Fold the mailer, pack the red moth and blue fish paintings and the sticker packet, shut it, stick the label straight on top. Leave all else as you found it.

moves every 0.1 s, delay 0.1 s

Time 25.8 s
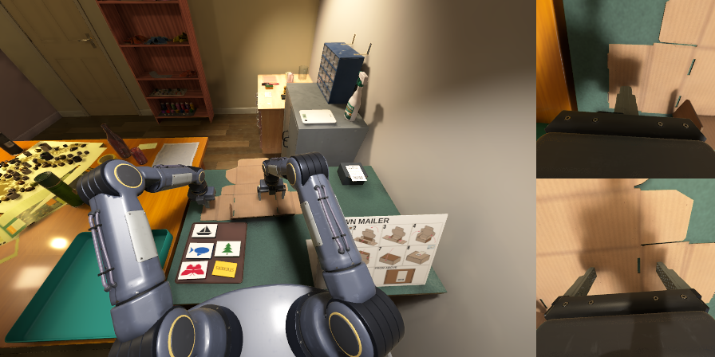C548 R506695391500600500600500508110e527586335 L423688375500600502600500507000e413578315 E494548

L471512501
L489521500499500500500
L499518500
L504509500
L507502500
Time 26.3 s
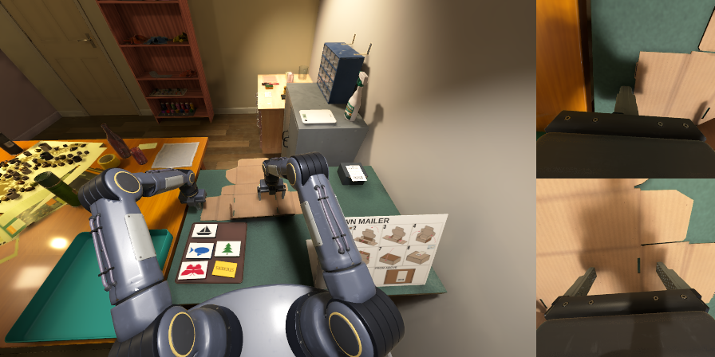C548 R506695391500600500600500508110e527586335 L415695375501600500600500508000e410584317 E494548

L509500500
L508499500
L505497499
R500505499 L505493499
L507489500
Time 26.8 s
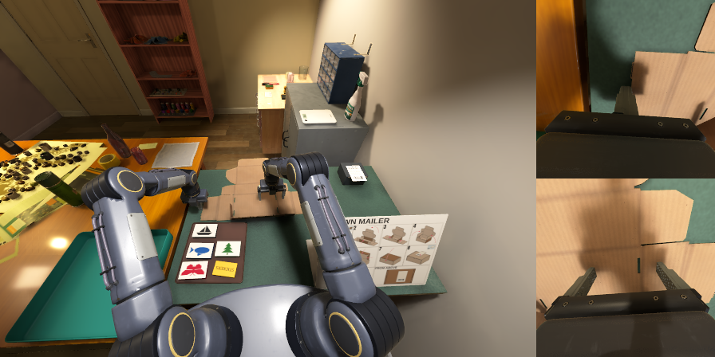C548 R506695391500600500600500508110e527586335 L417694376499600500600501508000e411583317 E494548

L510484500
L513479500
L516478500
L519480501
L522483501
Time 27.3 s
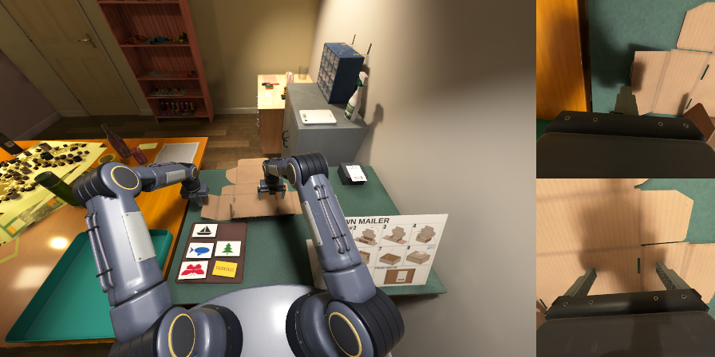C548 R506695391500600500600500508110e527586335 L420685376499600500600501508000e413578315 E494548

L524485501
L527488501
L527492501
L527496501
L525499501
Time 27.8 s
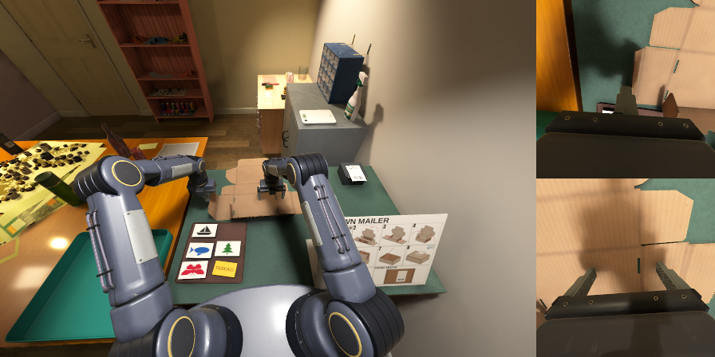C548 R506695391500600500600500508110e527586335 L431678377500600500600500508000e418573315 E494548

L516501501
L507502500
hold
hold
L480500501
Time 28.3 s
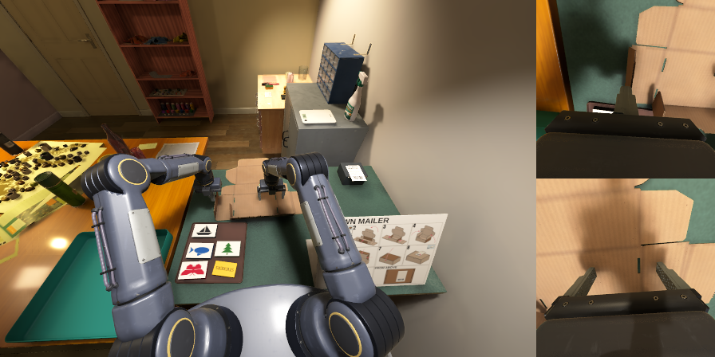C548 R506695391500600500600500508110e527586335 L436677377500600500600500508000e421572316 E494548

L463500505e481510497
L469502522e488521507
L486503537e503532519
L500505545e515540526
L507510546e523548528
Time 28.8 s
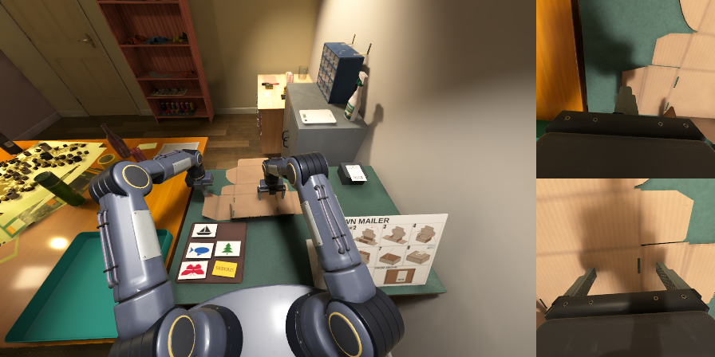C548 R506694391500600500600500508110e527585335 L425678389501600500600499508000e417580318 E494548

L516519535e525546524
L523528521
L519532510
L513531504
L506520501
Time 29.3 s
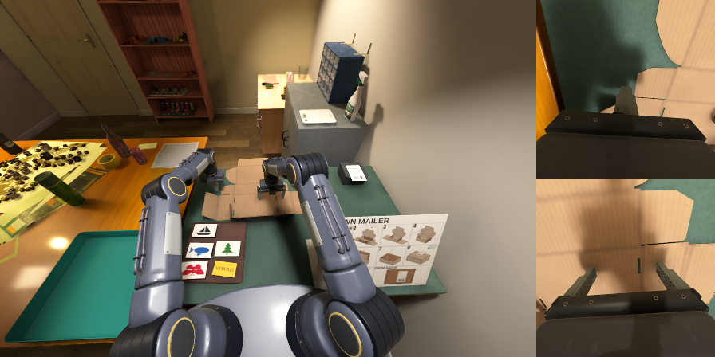C548 R506694391500600500600500508110e527585334 L433692402500600499600500508000e428602329 E494548

L505509500
L506502500
L509501500
L508499500
L505498499
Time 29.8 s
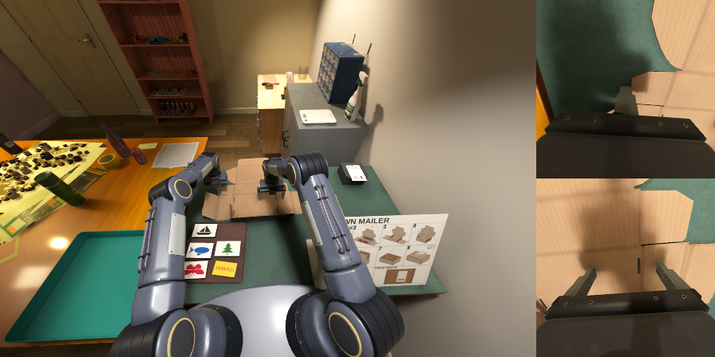C548 R506694391500600500600500508110e527585335 L436695403500600500600500508000e431606331 E494548

L505494499
L507489499
L509484500
L512481500
L515480500
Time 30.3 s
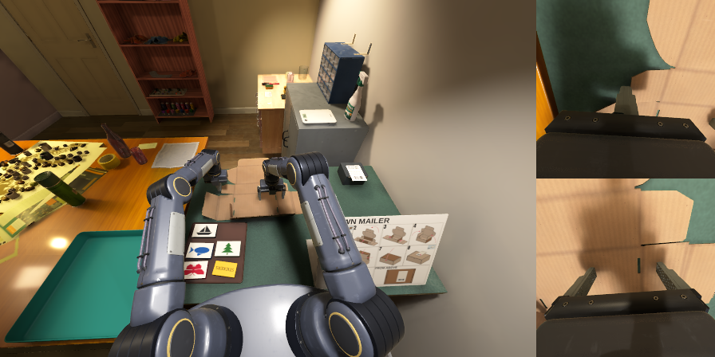C548 R506694391500600500600500508110e527585335 L437690403499600500600501508000e431603330 E494548

L518481500
L521484500
L523487500
L525490501
L526494501
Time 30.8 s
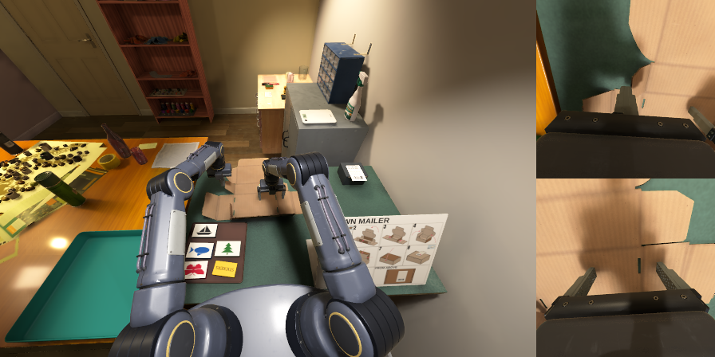C548 R506695391500600500600500508110e527586335 L444680404499600500600501508000e435597330 E494548

L529498501
L532502502
L531507502
L528508502
L525514501
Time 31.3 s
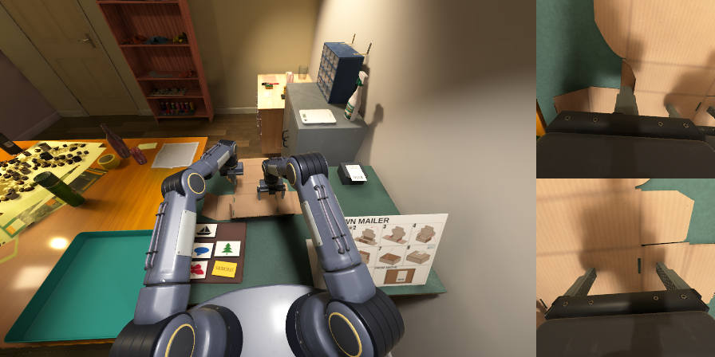C548 R505694391500600500600500508110e527585334 L459681404500600500600500508000e443598331 E494548

L521520500
L515525500
L508526500
L503517499
hold
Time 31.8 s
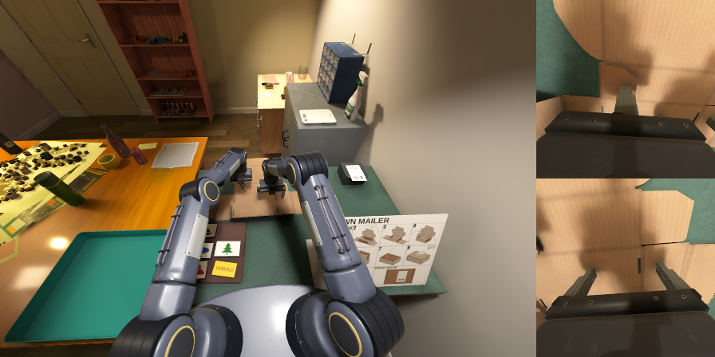C548 R505694391500600500600500508110e527585334 L468693405500600500600500508000e450609333 E494548

hold
L489482499
L478464498
L467462493
R501502499500500498460 L467473486500500500540
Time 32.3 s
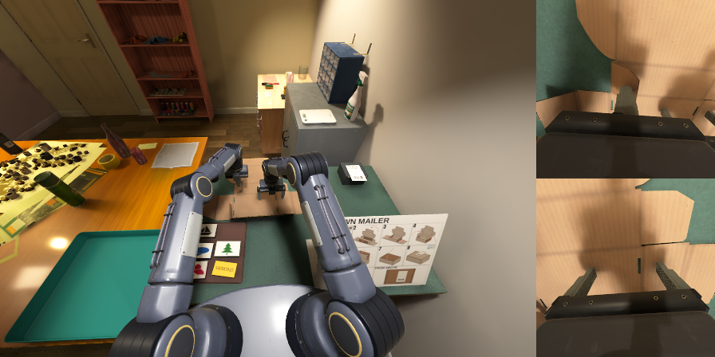C548 R505694391500600500600500508110e527585334 L460682404500600500600500508000e444599331 E494548

R503483498500500499460 L485477474500500500540e473460487
R506463496500501500460 L509480463500500500540
R515456488 L529487461500500500540
R524462477 L538497463499500500540
R530471470 L540508466499501500540
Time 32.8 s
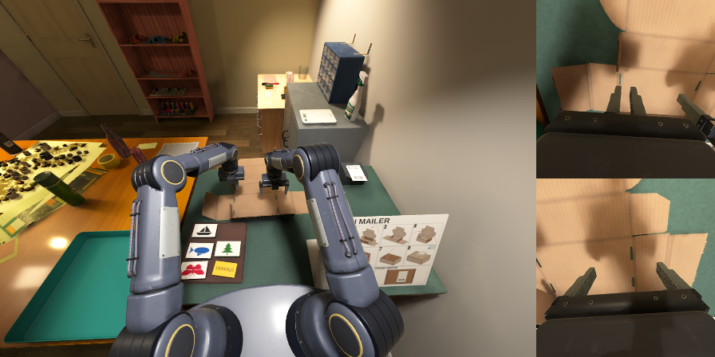C548 R510680387500600500600500508110e530575330 L463674389500600500600499508022e437580324 E494548

R530478465 L535516469500500500540
R526485458500500500460 L523528477500500500540
R519491453500500500460 L511538485500500500540
R513498451500500500460 L503537492500500500537
R510504452501500500460 L500530497
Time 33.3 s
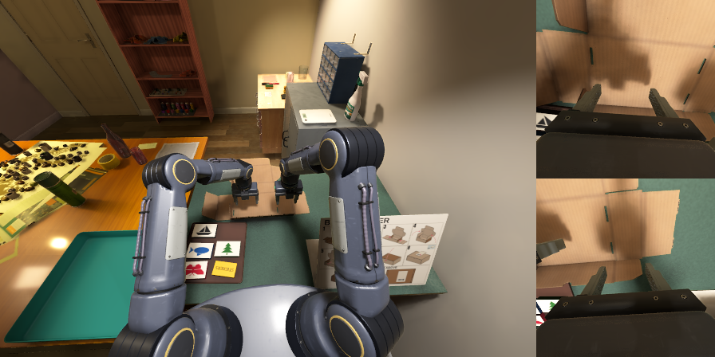C548 R523672366500600501600500507067e540556318 L476688377500600500600500508094e443578324 E494548

R506520466506500500460 L499520499
R503538482512500501460 L500514499
R501548495516500501469 L500507500
R499548501517500501500
R499528503510500501500
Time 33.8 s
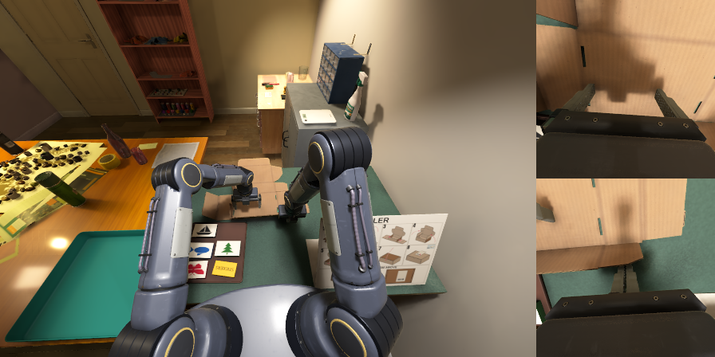C548 R525689355499598519600500508000e534556317 L476695377500600500600500508109e445584327 E494548

R500510501504500501500
hold
hold
hold
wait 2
R500499501
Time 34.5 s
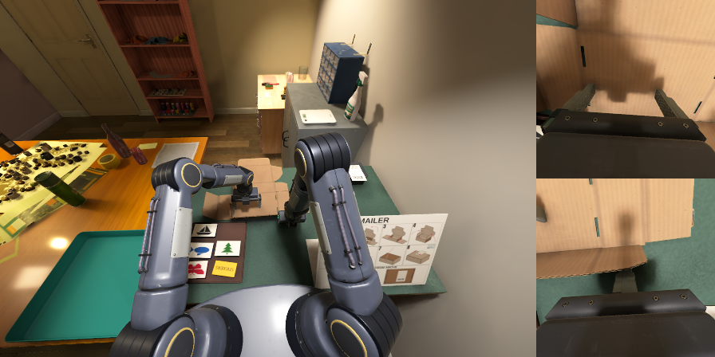C548 R525694355498597526600500508000e528561321 L476694377500600500600500508109e445584327 E494548

hold
hold
hold
R506496512
R510491524
R506489531499499503500
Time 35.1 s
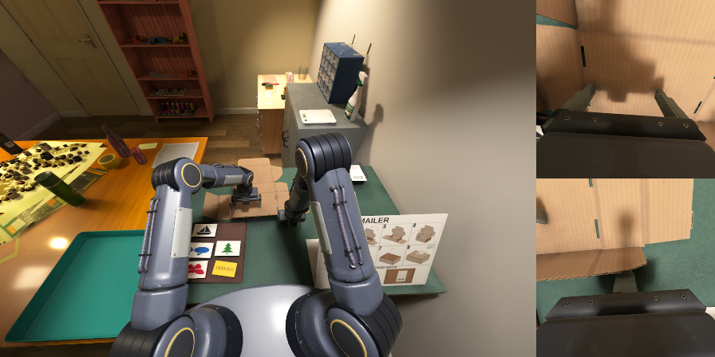C548 R527692359498597526600500507000e533561322 L476694377500600500600500508109e445584327 E494548

R497490530498498507500
R491492527495498510500
R486493522491498511500
R480494517489498511500
R475496513488498512500
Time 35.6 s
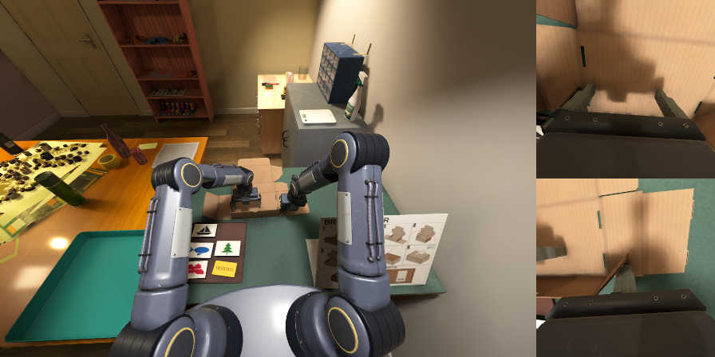C548 R523688373483597515598516510000e555566328 L476694377500600500600500508109e445584327 E494548

R473498508488498513500
R474500502489499513500
R472502494493500512500
R470504487497500510500
R475507479499500506500
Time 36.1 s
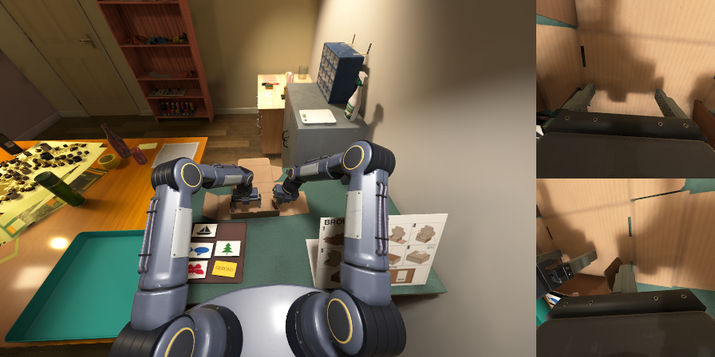C548 R510688375463593498593537507000e562576332 L475694377500600500600500508109e445584327 E494548

R482508476
R489505482
R496502493
hold
hold
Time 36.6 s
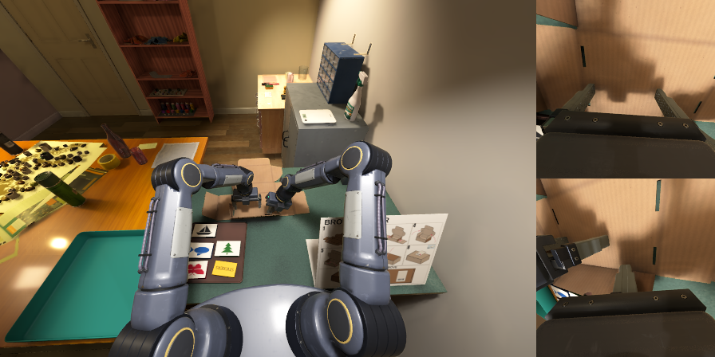C548 R502691367458591497590542507000e561577333 L476694377500600500600500508109e445584327 E494548

hold
R511493518500500499500
R523487535501500497500
R535488531505500491500
R542494516509500485500
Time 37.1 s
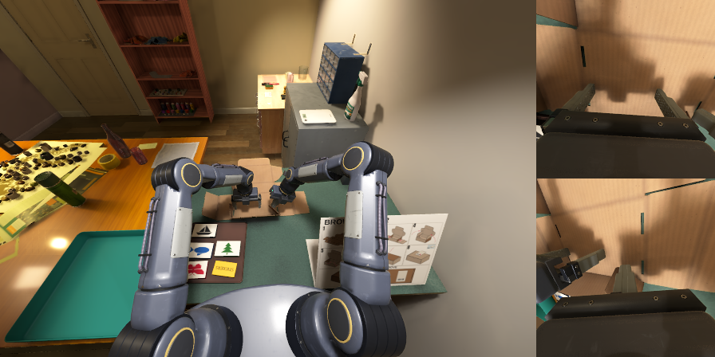C548 R509688376461592498592539507000e562577333 L476694377500600500600500508109e445584327 E494548

R549497509507500484500
R554500508503501486500
R556502509499501488500
R554502511497500489500
R554502512497500489500
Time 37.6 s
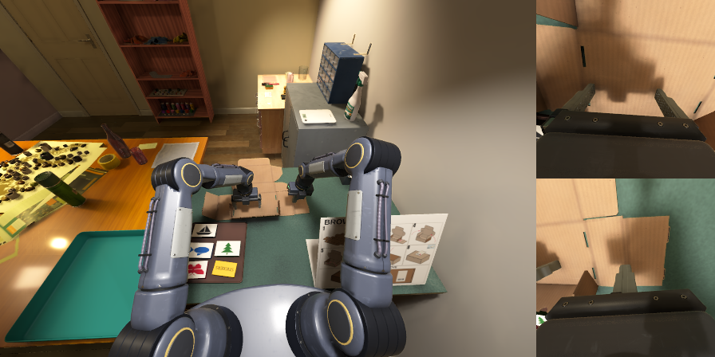C548 R540687383488599504599512509000e562571330 L476694377500600500600500508109e445584327 E494548

R551504511497501490500
R536514508498501492500
R518523504499500495500
R504519501
R497508500
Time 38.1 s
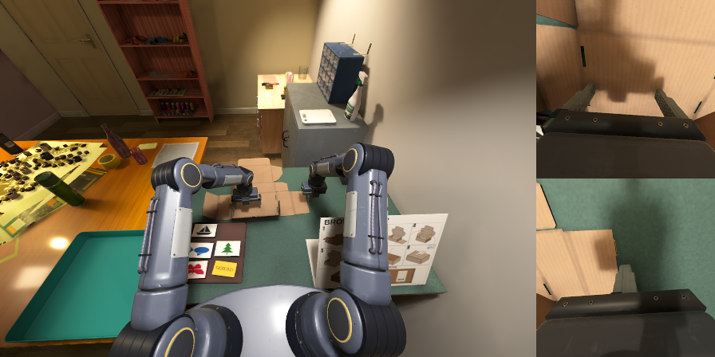C548 R556695386500600500600500508000e562578333 L476694377500600500600500508109e445584327 E494548

R493502499
R490500499500500500500
R492499499
R496497499
R495493499
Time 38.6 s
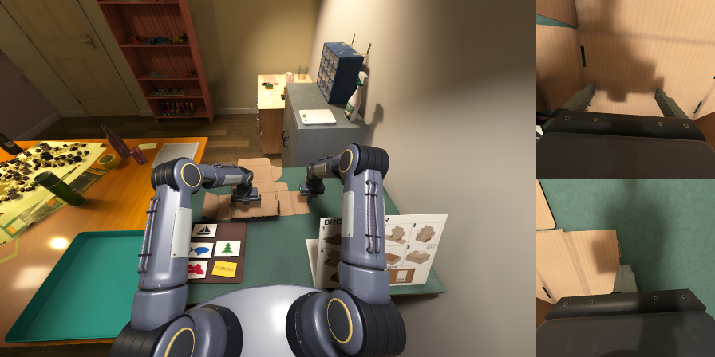C548 R554695386501600500600499508000e561578334 L475694377500600500600500508109e445584327 E494548

R494489499
R491484499
R488480499
R484479498
R481480498
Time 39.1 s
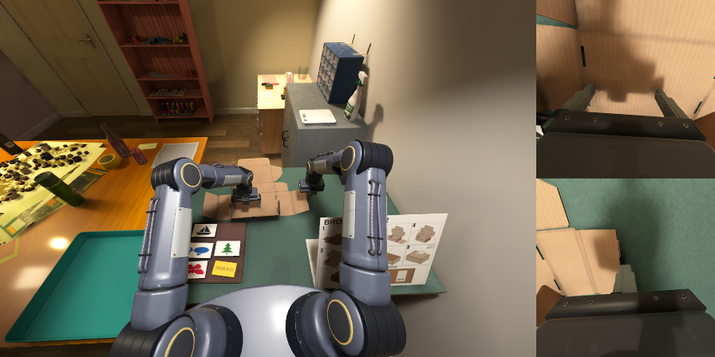C548 R552688386501600500600499508000e559574332 L475694377500600500600500508109e444584327 E494548

R478482498
R476485498
R474488497
R473492497
R473496497
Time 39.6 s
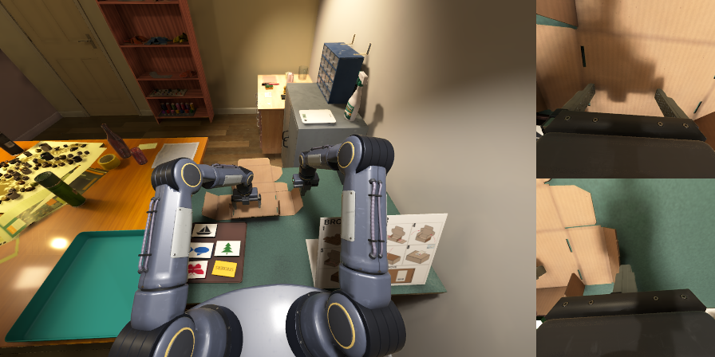C548 R541678386501600500600499508000e554567328 L475695377500600500600500508109e445584327 E494548

R475499497
R484501498
hold
hold
hold
R520500505
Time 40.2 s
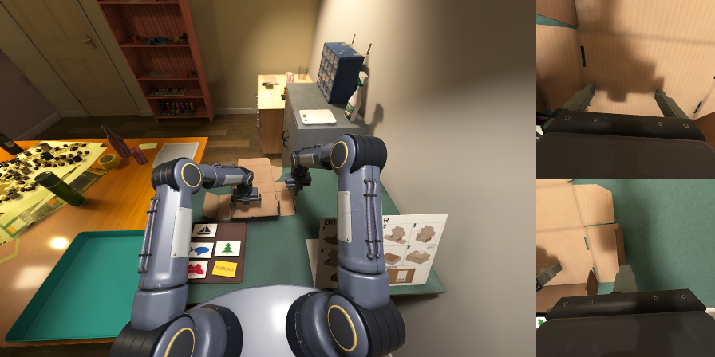C548 R535677385500600500600500508000e551567328 L476694377500600500600500508109e445584327 E494548

R537500513500499500500
R528502527501493500500
R505504536500486500500
R493504542500482500500
R489507539500483500500
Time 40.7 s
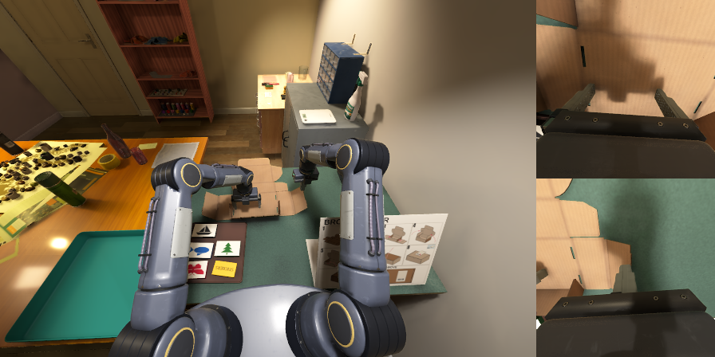C548 R544678395500600500598500519000e556574332 L476694377500600500600500508109e445584327 E494548

R481518531501488500500
R476529521501493500500
R479534511501496500500
R487532503
R493522500
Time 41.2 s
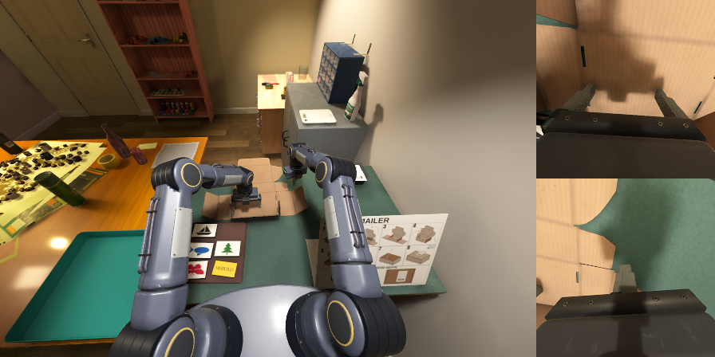C548 R535689410500600500592500538000e549596341 L476694377500600500600500508109e445584327 E494548

R495509500
R493502499
R491501499
R492500498
R495498499
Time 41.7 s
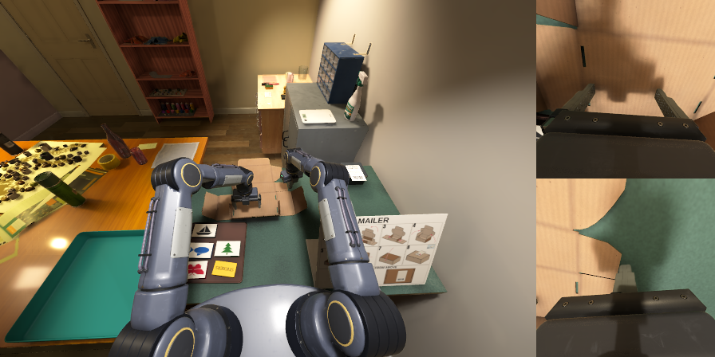C548 R531695410500600500592500538000e546600342 L475694377500600500600500508109e445584327 E494548

R495494499
R494489498
R491483498
R488481498
R485480498
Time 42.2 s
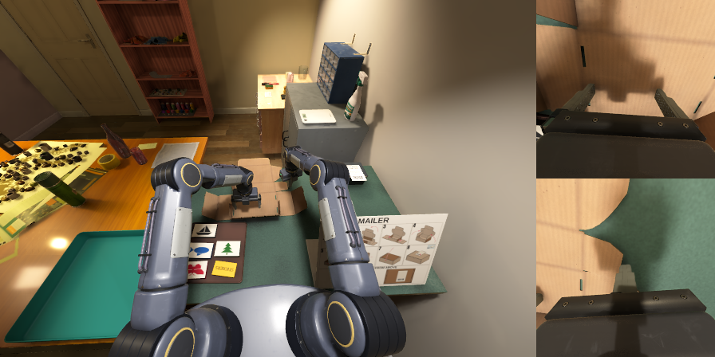C548 R530690410501600500593499538000e545596341 L475694377500600500600500508109e444584327 E494548

R482481498
R480484497
R478486497
R476490497
R476493497
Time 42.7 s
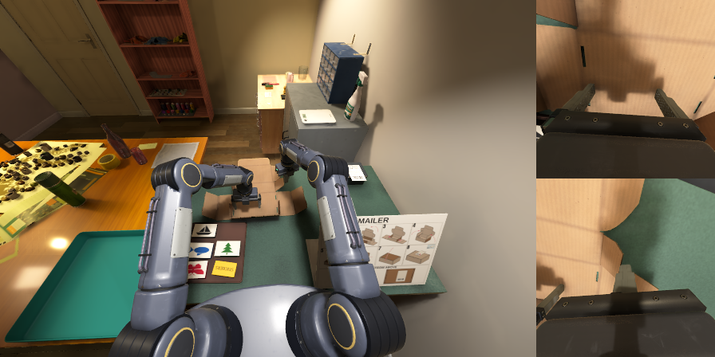C548 R522681409500600500592499538000e541592340 L475694377500600500600500508109e445584327 E494548

R475494497
R471497497
R470503497
R471508497
R475515497
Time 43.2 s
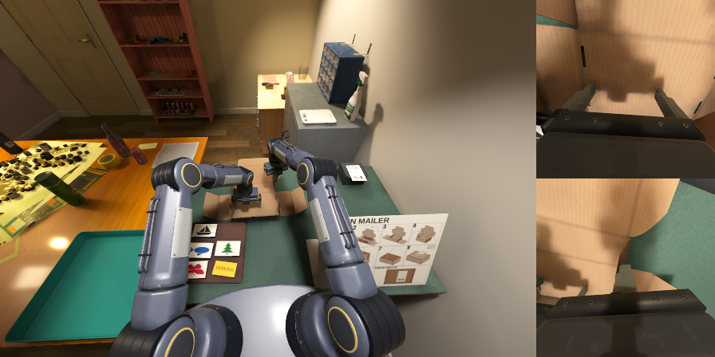C548 R509680408500600500592500538000e535594339 L476694377500600500600500508109e445584327 E494548

R480521497
R487525498
R491527499
R496517500
R500505500
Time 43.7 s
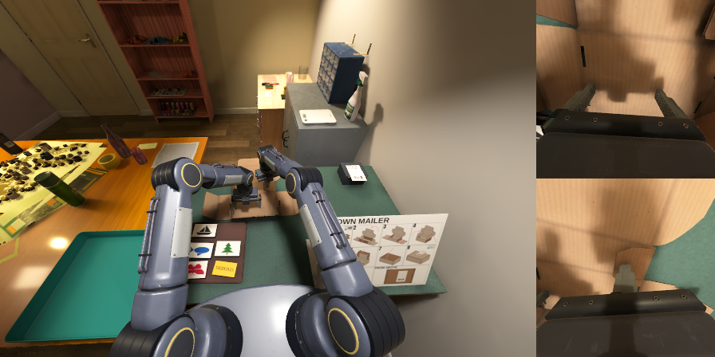C548 R499692407500600500592500538000e528605340 L476694377500600500600500508109e445584327 E494548

hold
hold
R507486501500493500500
R515472503501486499540 L500507500500500501500
R521470504502480499540
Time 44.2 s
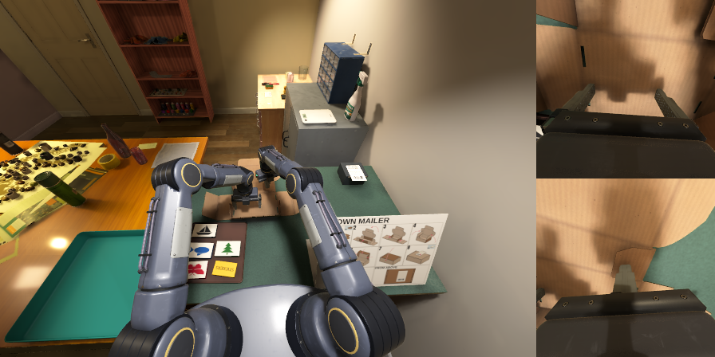C548 R502687408500600501588500547000e530600340 L476694377500600500600500508109e445584327 E494548

R525477502502477499540 L499507500500500502500
R526486502502476499540
R524491502502475498540
R514491500502473498540
R504490499502472499540
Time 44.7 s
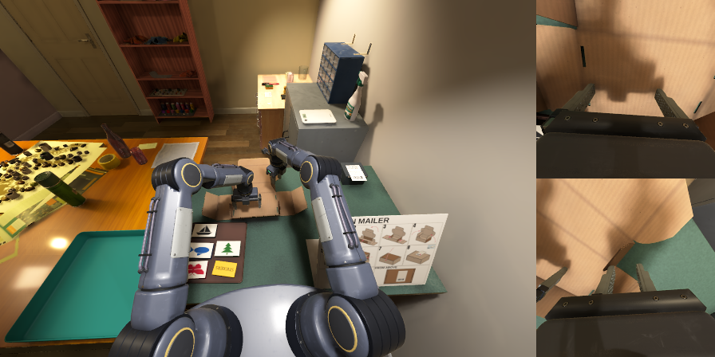C548 R514679409501600505557495582053e539590339 L476694377500600499600500508109e445584327 E494548

R498490498502472499540
R498492499502472498540
R497499499502472498529
R496508499502473499500
R497519498502478499500
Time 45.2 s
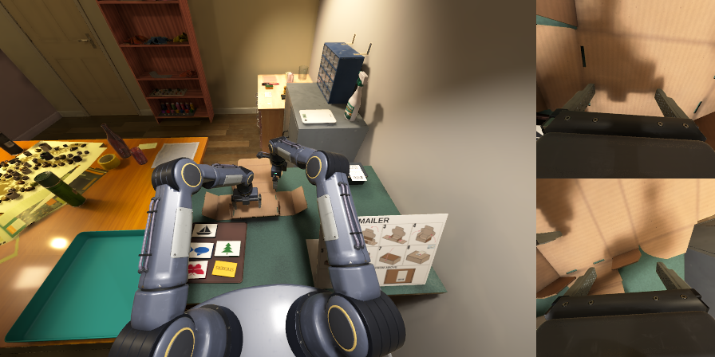C548 R513677409500600509512491599110e541587338 L476694377500600499600500508109e445584327 E494548

R498527497502484499500
R500526493501491500500
R500519490
R501503490499500500500
R501490491497501500500
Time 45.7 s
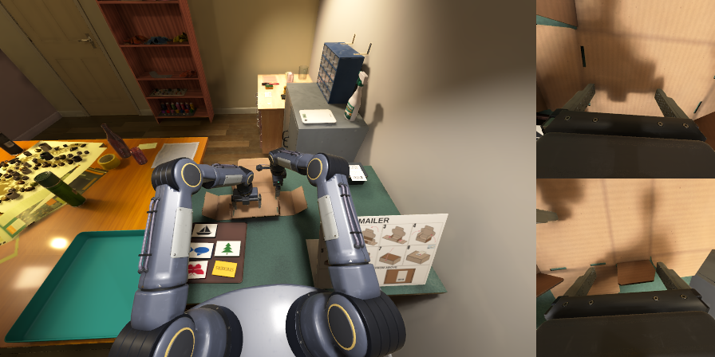C548 R512688406499599510492490599110e543590339 L476694377500600499600500508109e445584327 E494548

R501484491495500500500
R501484490494500499500
R500485487494500499500
R500486485493500499500
R501489482492500499500
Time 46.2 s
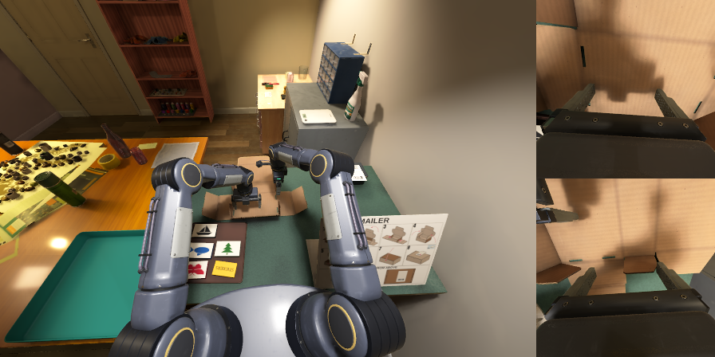C548 R513680402500600503492497600110e544586338 L476694377500600499600500508109e445584327 E494548

R501490481492500500500
R501493478491500500500
R502496476490500499500
R502501474492500499500
R502505472
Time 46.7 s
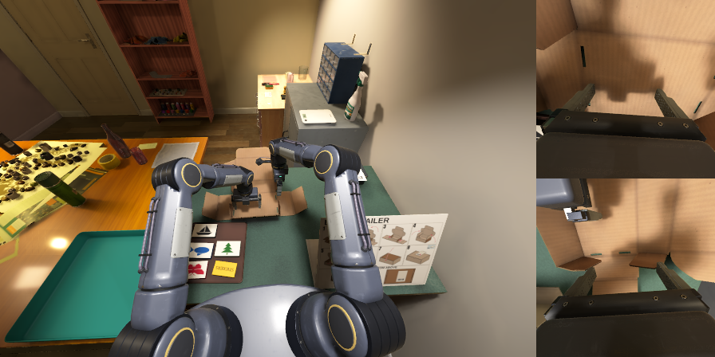C548 R513673394500600493492507599110e545581336 L476695377500600499600500508109e445584327 E494548

R502508472
R503511473496500499500
R502515481501500499500
R502518488505500500480
R502518493503500500500
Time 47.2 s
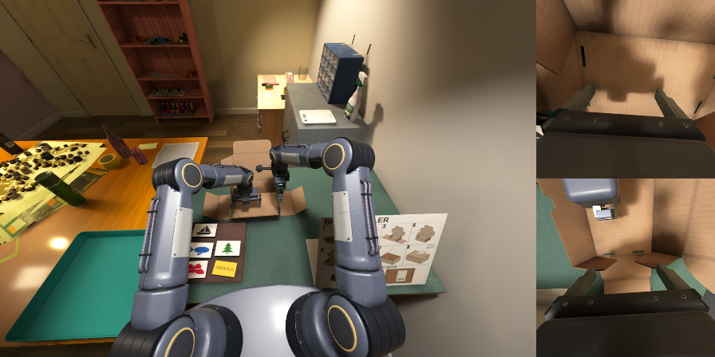C548 R514674385500600502493498600110e549570331 L476695378500600500600500508109e445584328 E494548

R502517495498500500460
R502517496
R502519495494500499460
R502519496494500499460
R501518497495500499460
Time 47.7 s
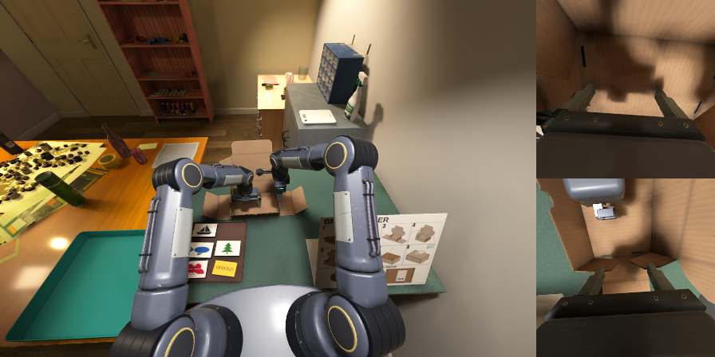C548 R514675385499600504492496600069e549570331 L476694378500600500600500508109e445584328 E494548

R501516498495500499469
R501514499496500500471
R501512499
R501510499
hold
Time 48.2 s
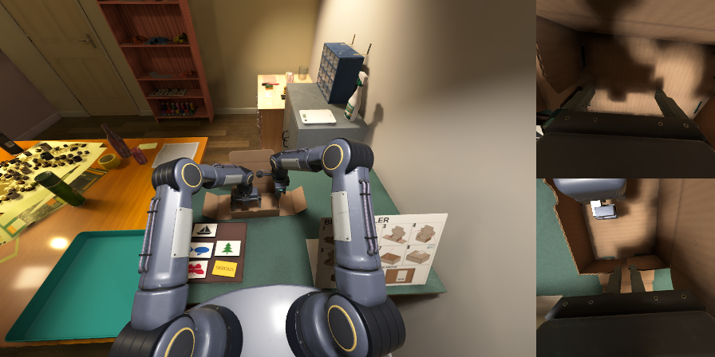C548 R514679384499600501492499600015e548573332 L476694378500600500600500508109e445584328 E494548

hold
L499485500
R501508498 L499462500
L498447500
L492448498500500501460
L475464498500500500460e478479486
